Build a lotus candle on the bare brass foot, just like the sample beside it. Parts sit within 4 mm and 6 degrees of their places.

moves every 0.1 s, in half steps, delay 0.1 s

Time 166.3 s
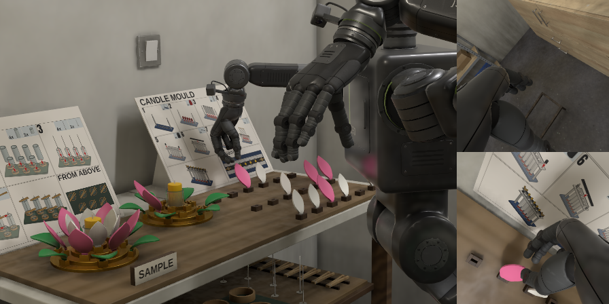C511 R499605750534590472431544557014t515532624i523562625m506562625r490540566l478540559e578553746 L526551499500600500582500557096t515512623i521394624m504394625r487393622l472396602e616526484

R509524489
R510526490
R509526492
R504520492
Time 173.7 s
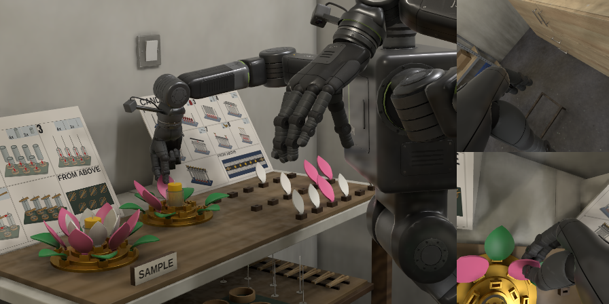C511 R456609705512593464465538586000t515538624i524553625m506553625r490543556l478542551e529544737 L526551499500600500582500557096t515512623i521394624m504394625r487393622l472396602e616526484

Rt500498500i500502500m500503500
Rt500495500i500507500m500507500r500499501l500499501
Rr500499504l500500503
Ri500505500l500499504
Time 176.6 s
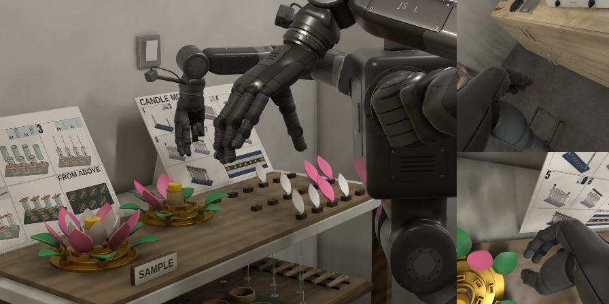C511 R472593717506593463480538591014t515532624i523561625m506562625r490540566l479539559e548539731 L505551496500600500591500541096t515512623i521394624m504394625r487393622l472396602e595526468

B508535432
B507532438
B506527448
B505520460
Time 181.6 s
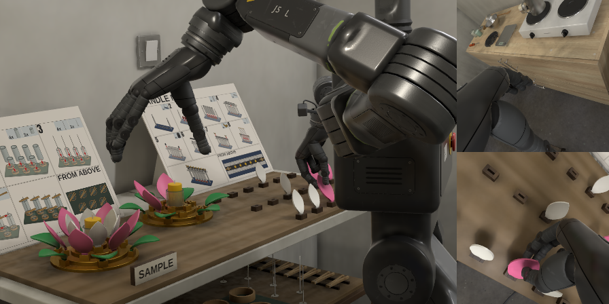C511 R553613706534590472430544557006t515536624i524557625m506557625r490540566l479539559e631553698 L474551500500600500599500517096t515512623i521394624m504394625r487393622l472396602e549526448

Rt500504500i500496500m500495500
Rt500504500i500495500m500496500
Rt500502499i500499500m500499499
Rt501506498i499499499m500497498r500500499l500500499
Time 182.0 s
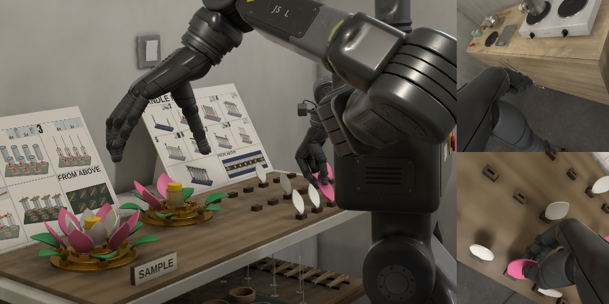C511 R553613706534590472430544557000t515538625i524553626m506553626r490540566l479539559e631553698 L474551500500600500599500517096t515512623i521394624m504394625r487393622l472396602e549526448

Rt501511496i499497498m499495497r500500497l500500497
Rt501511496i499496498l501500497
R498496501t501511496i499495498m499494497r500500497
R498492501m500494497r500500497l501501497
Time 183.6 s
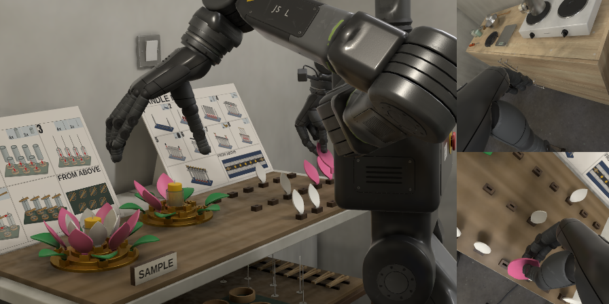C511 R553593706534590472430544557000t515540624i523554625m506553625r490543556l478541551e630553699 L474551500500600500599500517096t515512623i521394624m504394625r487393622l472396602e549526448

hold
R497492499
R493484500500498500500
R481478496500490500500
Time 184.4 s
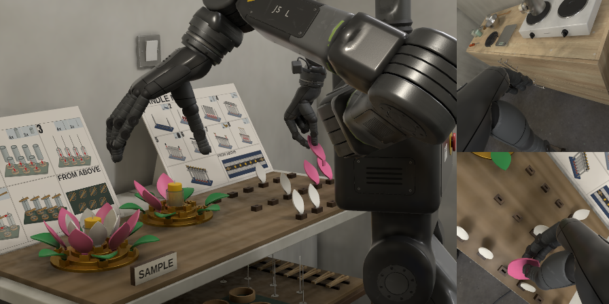C511 R545587704538590479421544542000t515540624i523554625m506553625r490543556l478541551e623551703 L475551500500600500599500517096t515512623i521394624m504394625r487393622l472396602e549526448

R405496475499432503500
R403498472499430503500
R406498470499430503500
R410500468499430503500e405474517
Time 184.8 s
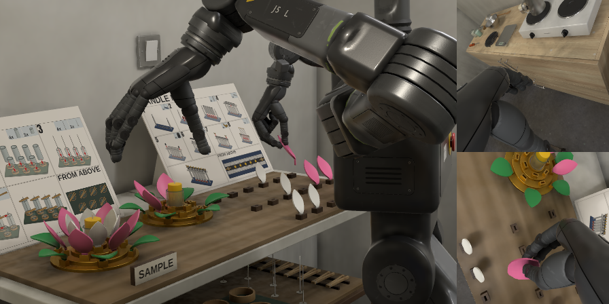C511 R526586700543590499410543501000t515540624i523554625m506553625r490543556l478541551e605545711 L474551500500600500599500517096t515512623i521394624m504394625r487393622l472396602e549526448

R414500467499430503500e406472509
R417500465499430503500
R421500462499430503500
R424498460498430501500
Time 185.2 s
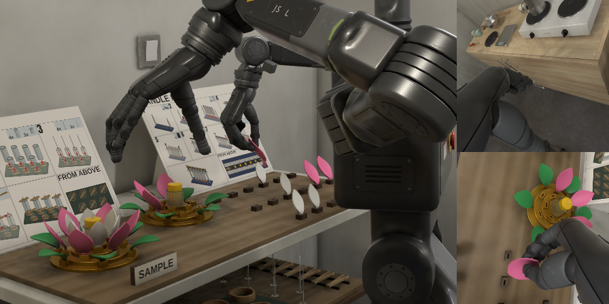C511 R508586694537591519420542456000t515540624i523554625m506553625r490543556l478541551e585540714 L474551500500600500599500517096t515512623i521394624m504394625r487393622l472396602e550526448

R430498458498430501500
R435500455498430501500e417490485
R438500453499428503500e419488481
R440498452499428503500t500510497
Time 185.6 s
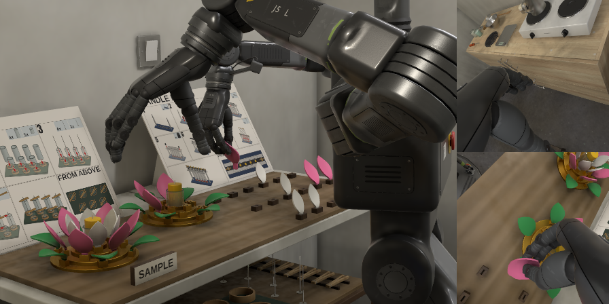C511 R493586685523591534451541423000t515540624i523554625m506553625r490543556l478541551e566538712 L474551500500600500599500517096t515512623i521394624m504394625r487393622l472396602e550526448

R443500449498428501500
R448500449497430499500
R450500449498430501500
R456504450498434501500e433500466
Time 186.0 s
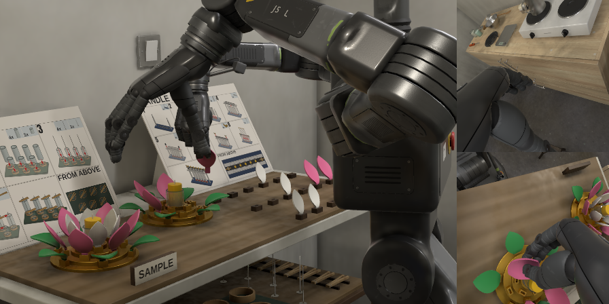C511 R481586675504592539495540408000t515540624i523554625m506553625r490543556l478541551e550537707 L474551500500600500599500517096t515512623i521394624m504394625r487393622l472396602e550526448

R461510454498440501500e440500466
R469522466498452501500e455508473
R479534476500466500500e466514479
R489546488500482500500e480522489
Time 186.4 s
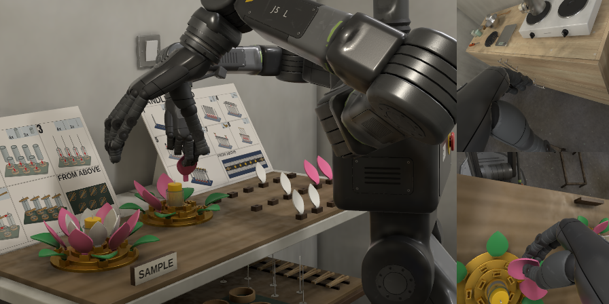C511 R473590666488592537530539413000t515540624i523554625m506553625r490543556l478541551e538538700 L474551499500600500599500517096t515512623i521394624m504394625r487393622l472396602e549526448

R495552496500492500500e489522495
R500550500
R501542502
R501532502
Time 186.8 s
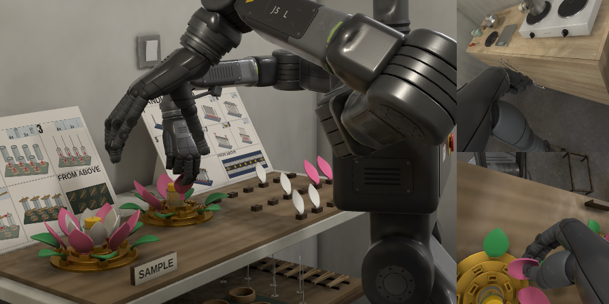C511 R472600664486592536536539415000t515540624i523554625m506553625r490543556l478541551e535543699 L474551500500600500599500517096t515512623i521394624m504394625r487393622l472396602e549527448

R501524502
R501512502
hold
hold
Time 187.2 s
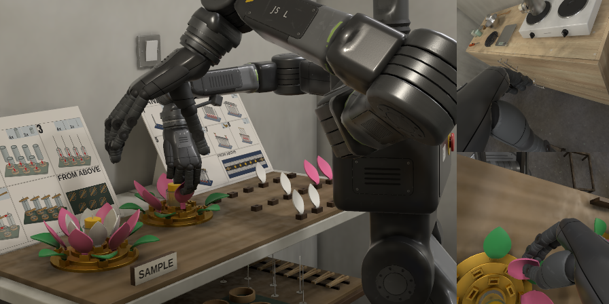C511 R472604664486592536535539415000t515540624i523554625m506553625r490543556l478541551e535545699 L474551500500600500599500517096t515512623i521394624m504394625r487393622l472396602e549527448

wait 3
R502500503
hold
R502500503
hold
hold
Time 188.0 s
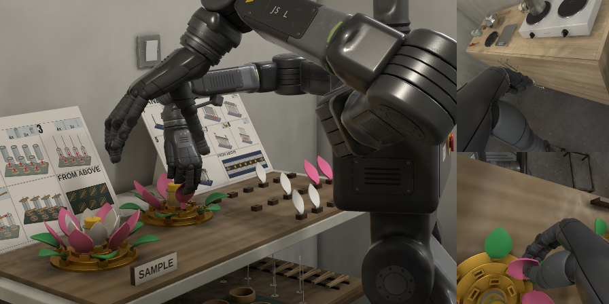C511 R472604665486592536535539415000t515540624i523554625m506553625r490543556l478541551e535545699 L474551500500600500599500517096t515512623i521394624m504394625r487393622l472396602e549527448

hold
R500504500
R499508498
R499510498
R498508501
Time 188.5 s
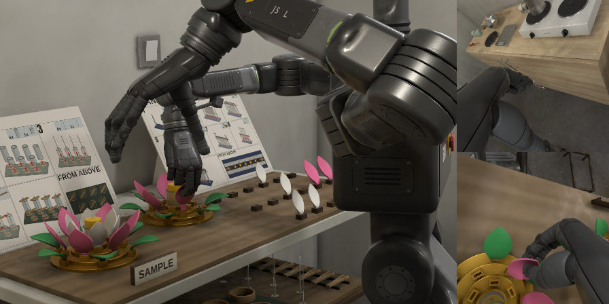C511 R472605664486592536535539415000t515540624i523554625m506553625r490543556l478541551e535546699 L474551500500600500599500517096t515512623i521394624m504394625r487393622l472396602e549527448

hold
R499504506
R501506504
R501508502
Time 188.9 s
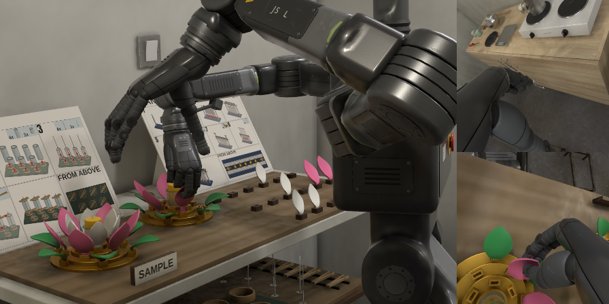C511 R472607665486592536535539415000t515540624i523554625m506553625r490543556l478541551e535546699 L474551500500600500599500517096t515512623i521394624m504394625r487393622l472396602e549527448

hold
hold
hold
R498500501
R499504503
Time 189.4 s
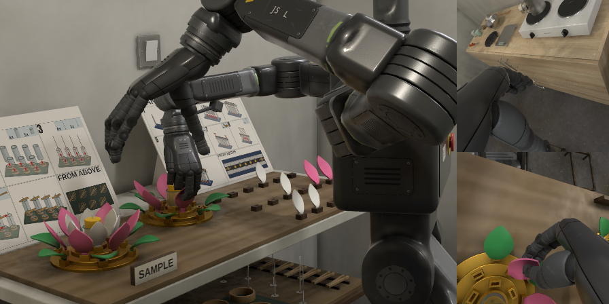C511 R472607664486592536535539415000t515540624i523554625m506553625r490543556l478541551e535547699 L474551500500600500599500517096t515512623i521394624m504394625r487393622l472396602e549527448

R499506503
R501508502499502498500t500508497i499497499m499495498
Rt500503499i500499499m500498499
Rt500499500i500501500m500501500
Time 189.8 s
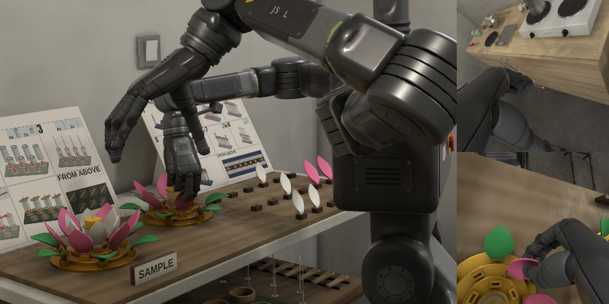C511 R472609665486592536535539415000t515540624i523554625m506553625r490543556l478541551e535548699 L474551500500600500599500517096t515512623i521394624m504394625r487393622l472396602e549527448

Rt500499500i500501500
Rt500498500i500502500m500502500
Rt500498500i500503500m500503500
Rt500494500i500506500m500507500r500499501l500499501
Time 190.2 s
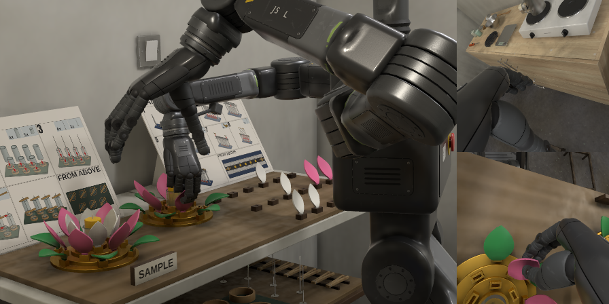C511 R472609664487592536535538414002t515538624i524555625m506555626r490543556l478541551e535548699 L474551500500600500599500517096t515512623i521394624m504394625r487393622l472396602e549527448

Rt500495500r501497503l501498503
Rr500498506l501498505
hold
Rr500500503
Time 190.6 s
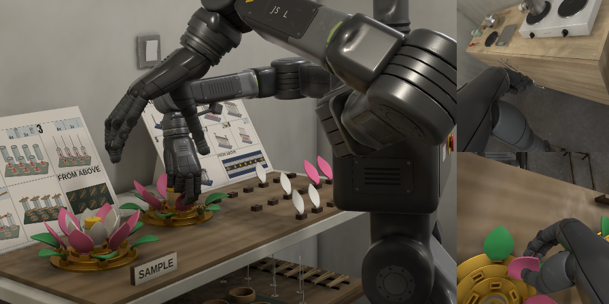C511 R472609664487592536535538415014t515533624i524561625m506561626r490540559l479539554e535548699 L474551500500600500599500517096t515512623i521394624m504394625r487393622l472396602e549527448

R500496500r500500502l500500502
R500492500r500500502
R502484496r500500502l500500502
R504478492r500500502
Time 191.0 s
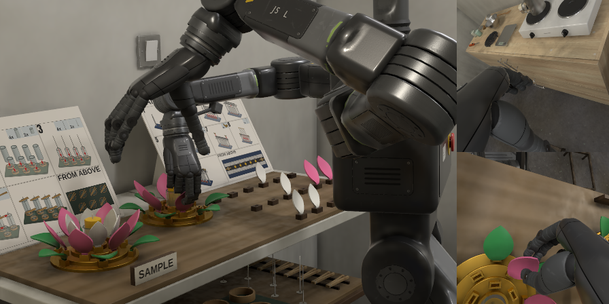C511 R472608664487592536535538414014t515532624i524561625m506561626r490540563l478539557e535547699 L474551500500600500599500517096t515512623i521394624m504394625r487393622l472396602e549527448

R506468491r500500502l501500502
R509464492500502500500e504478502
R517464503500512500500e513474508
R525468519500524500500e527480518
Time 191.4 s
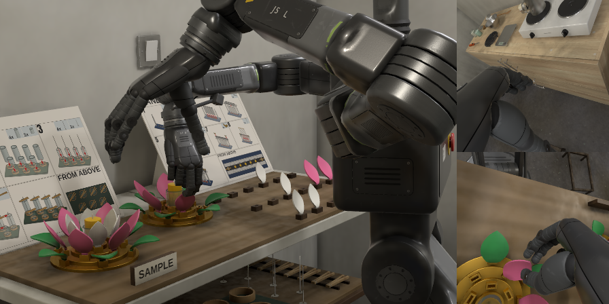C511 R473603662487592536535538414014t515532624i524561625m506561626r490540566l479539559e535545699 L474551500500600500599500517096t515512623i521394624m504394625r487393622l472396602e549527448

R537478543502540499500
R548488562503552501500
R555494579501562502500
R559498588501568502500
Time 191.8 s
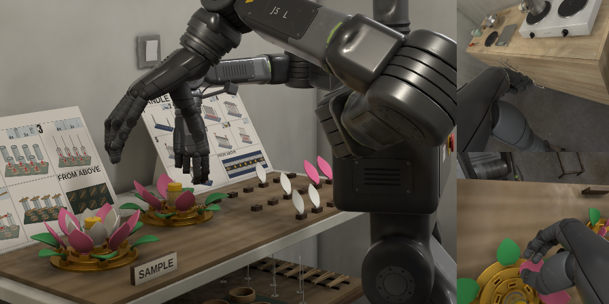C511 R480598669497592540512540409014t515532624i524561625m506562626r490540566l479539560e545542705 L474551499500600500599500517096t515512623i521394624m504394625r487393622l472396602e549527448

R561500592502568499500e593498533
R560498590502568499500e590496525
R561498592502570499500
R562502593502572499500
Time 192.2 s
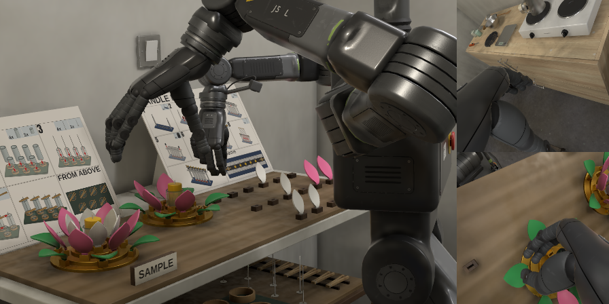C511 R493597688515591537468540414014t515532624i524561625m506562626r490540566l479539560e564542712 L474551500500600500599500517096t515512623i521394624m504394625r487393622l472396602e550526448

R560500594502570499500
R559500593502568499500
R559500593502570499500
R559500593503570498500
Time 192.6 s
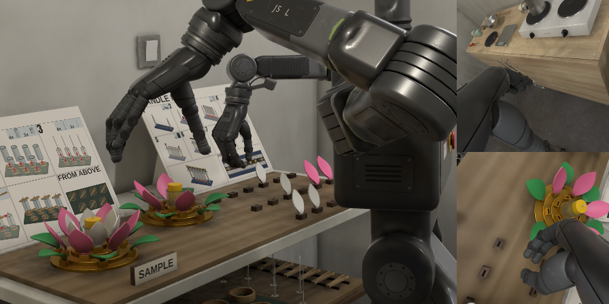C511 R507597706532591526430541441014t515532624i524561625m506562626r490540566l479539560e583543714 L474551500500600500599500517096t515512623i521394624m504394625r487393622l472396602e550526448

R560498594502570496500
R561498592501568497500
R562500593502570499500
R563500595502570499500
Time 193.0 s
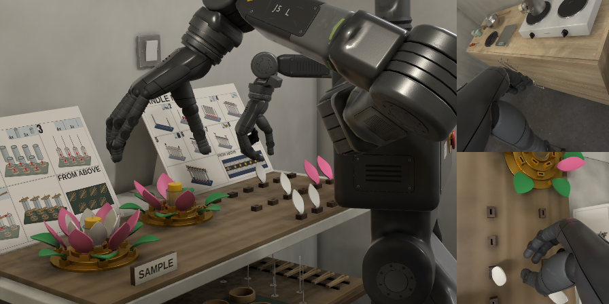C511 R520597725542590507411543482014t515532624i524561625m506562626r490540566l479539560e596545713 L474551500500600500599500517096t515512623i521394624m504394625r487393622l472396602e550526448

R562500593501568497500
R562500593501568497500
R559504586502564496500
R555508576501558497500
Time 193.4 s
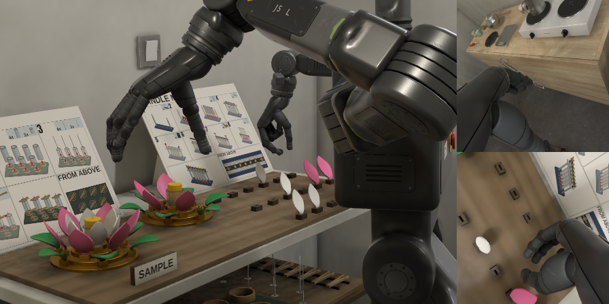C511 R534598743541590486414544527014t515532624i524561625m506562626r490540566l479539560e604545711 L475551500500600500599500517096t515512623i521394624m504394625r487393622l472396602e550526448

R546516556501546497500
R535520537502532499500
R523524516502518499500
R513522501
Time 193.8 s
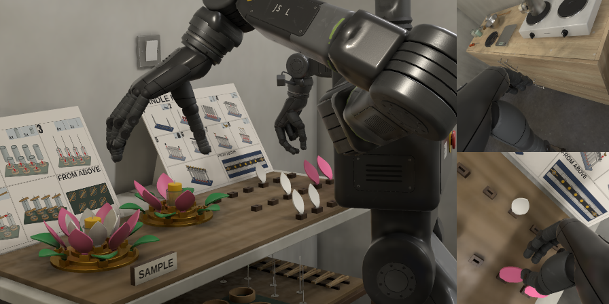C511 R544601755535589472429545554014t515532624i524561625m506562626r490540566l479539560e607546711 L474551500500600500599500517096t515512623i521394624m504394625r487393622l472396602e550526448

R502514496
R499504498
hold
hold
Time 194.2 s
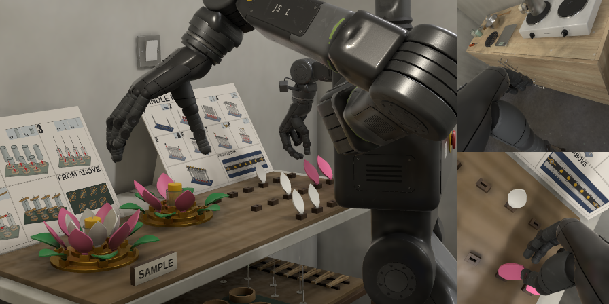C511 R546604756535589472431545557014t515532624i524561625m506562626r490540566l479539560e608546710 L474551500500600500599500517096t515512623i521394624m504394625r487393622l472396602e550526448

hold
hold
R495498496
hold
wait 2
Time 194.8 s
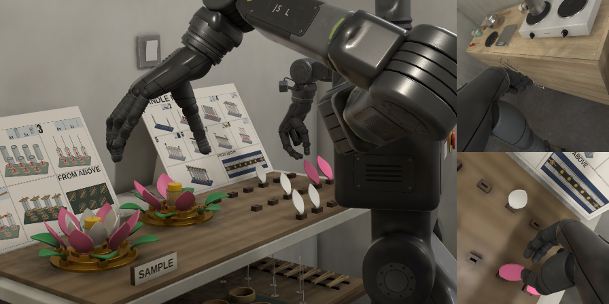C511 R546604755535589472431545556014t515532624i524561625m506562626r490540566l479539560e608546710 L474551500500600500599500517096t515512623i521394624m504394625r487393622l472396602e550526448

R499502498
R501508497498502501500
R505516494499502503500
R509522492
R508526490499500503500
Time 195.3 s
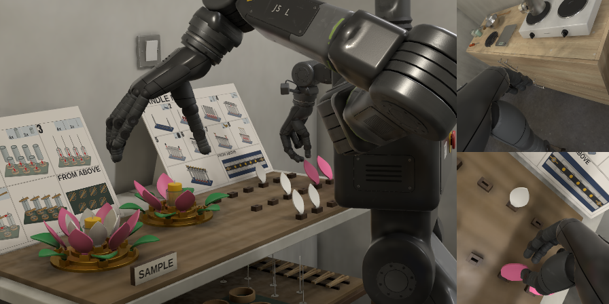C511 R547606755533590471431544557014t515532624i524561625m506562626r490540566l479539560e609546710 L474551500500600500599500517096t515512623i521394624m504394625r487393622l472396602e550526448

R508526490
R507524493
R504518492
R501510494
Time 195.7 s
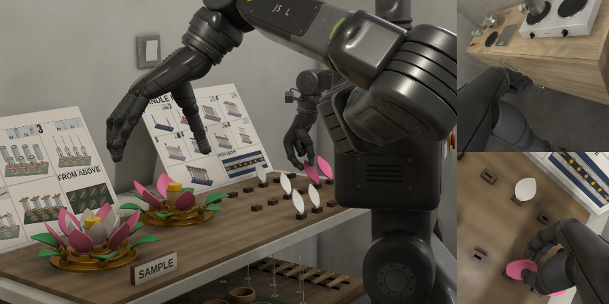C511 R548612753532590471430544557014t515532624i524561625m506562626r490540566l479539560e612546709 L474551500500600500599500517096t515512623i521394624m504394625r487393622l472396602e550526448

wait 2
Rt500502500i500498500m500497499
Rt500505500i500496500m500494499
Rm500495500
Rt500504500i500496500m500496500
